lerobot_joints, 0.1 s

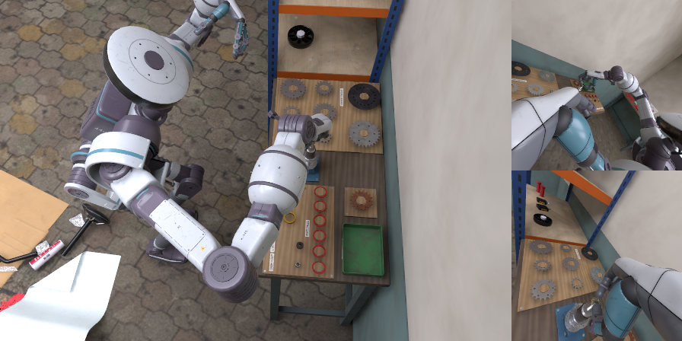R joints 141 41 -91 121 83 -61 36, 643 31 980, 0 0 -100, 65 76 0, 7, tips 25 38 134, 27 74 136, 9 56 79. L joints 35 55 60 141 141 -87 73, 296 269 1151, -40 -86 -32, -92 35 20, 119, tips 21 14 152, 30 -130 154, 6 -130 154. Torso joints 275. Base. Camera 604 -826 2341, -9 47 -88, 99 14 -2
{"right_j1.pos": 141.1, "right_j2.pos": 41.1, "right_j3.pos": -90.8, "right_j4.pos": 120.8, "right_j5.pos": 83.5, "right_j6.pos": -60.5, "right_j7.pos": 35.8, "right_grip.pos": 6, "right_thumb_x.pos": 24.6, "right_thumb_y.pos": 37.8, "right_thumb_z.pos": 133.8, "right_index_x.pos": 26.7, "right_index_y.pos": 74.1, "right_index_z.pos": 135.7, "right_middle_x.pos": 8.8, "right_middle_y.pos": 55.8, "right_middle_z.pos": 78.8, "left_j1.pos": 34.5, "left_j2.pos": 54.6, "left_j3.pos": 59.5, "left_j4.pos": 141.4, "left_j5.pos": 141.3, "left_j6.pos": -87.3, "left_j7.pos": 73.2, "left_grip.pos": 100, "left_thumb_x.pos": 21.4, "left_thumb_y.pos": 13.6, "left_thumb_z.pos": 151.9, "left_index_x.pos": 29.9, "left_index_y.pos": -129.7, "left_index_z.pos": 153.6, "left_middle_x.pos": 5.8, "left_middle_y.pos": -130.2, "left_middle_z.pos": 154.5, "t1.pos": 274.7, "forward.pos": 0.0, "left.pos": 0.0, "turn_left.pos": 0.0}

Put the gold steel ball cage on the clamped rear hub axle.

{"right_j1.pos": 141.1, "right_j2.pos": 41.0, "right_j3.pos": -90.8, "right_j4.pos": 120.7, "right_j5.pos": 83.4, "right_j6.pos": -60.5, "right_j7.pos": 35.8, "right_grip.pos": 0, "right_thumb_x.pos": 25.3, "right_thumb_y.pos": 46.8, "right_thumb_z.pos": 130.1, "right_index_x.pos": 28.5, "right_index_y.pos": 64.8, "right_index_z.pos": 130.8, "right_middle_x.pos": 8.8, "right_middle_y.pos": 55.8, "right_middle_z.pos": 79.4, "left_j1.pos": 34.5, "left_j2.pos": 54.6, "left_j3.pos": 59.5, "left_j4.pos": 141.4, "left_j5.pos": 141.3, "left_j6.pos": -87.3, "left_j7.pos": 73.2, "left_grip.pos": 100, "left_thumb_x.pos": 21.3, "left_thumb_y.pos": 13.5, "left_thumb_z.pos": 151.9, "left_index_x.pos": 30.0, "left_index_y.pos": -129.6, "left_index_z.pos": 153.6, "left_middle_x.pos": 5.8, "left_middle_y.pos": -130.1, "left_middle_z.pos": 154.5, "t1.pos": 274.7, "forward.pos": 0.1, "left.pos": 0.0, "turn_left.pos": 0.0}
